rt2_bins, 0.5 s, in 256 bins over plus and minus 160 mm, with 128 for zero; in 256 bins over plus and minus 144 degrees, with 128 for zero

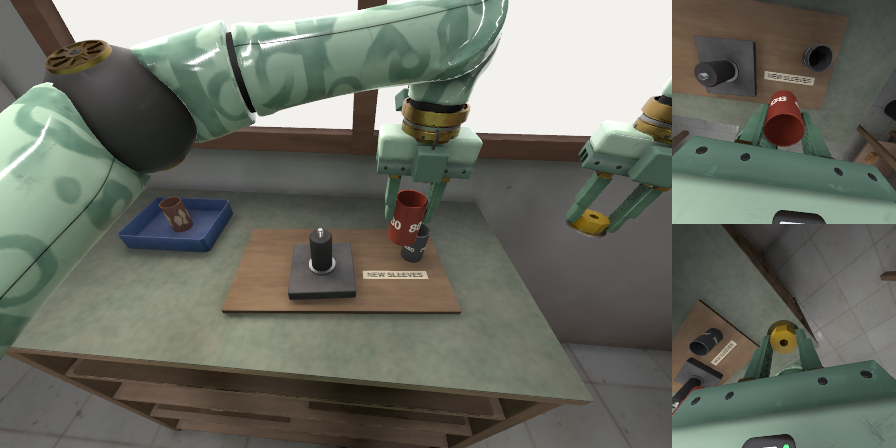R 536 -334 192, 0 0 -100, -43 -90 -1, 33. L 525 -70 189, 1 1 -100, 0 -100 -1, 44. Base. Head 6 41. Camera 228 8 414, 75 8 -66, 10 -99 0

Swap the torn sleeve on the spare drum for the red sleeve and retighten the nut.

0 128 128 128 128 128 128 255 134 212 131 128 128 128 167 128 128 128 128 128
